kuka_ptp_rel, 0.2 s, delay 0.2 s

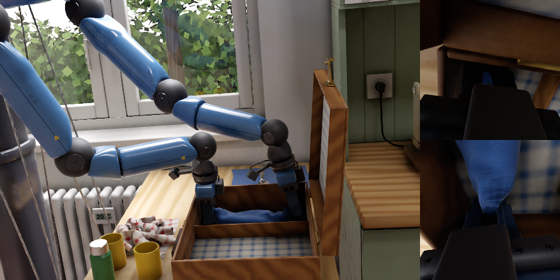R joints -34 17 74 13 -88 22, 446 88 32, -8 21 -97, 19 -96 -22, 22. L joints -9 39 41 -5 -68 22, 680 140 40, 20 4 -98, 21 -98 0, 22. Torso joints 770. Base. Camera 935 -1205 659, -32 90 -28, 95 31 -10

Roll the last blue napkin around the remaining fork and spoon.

R: PTP_REL {A1 -0.04, A2 -0.31, A3 3.22, A4 0.03, A5 -2.89, A6 0.44}
L: PTP_REL {A1 0.05, A2 -0.69, A3 4.01, A4 0.10, A5 -3.31, A6 -0.32}
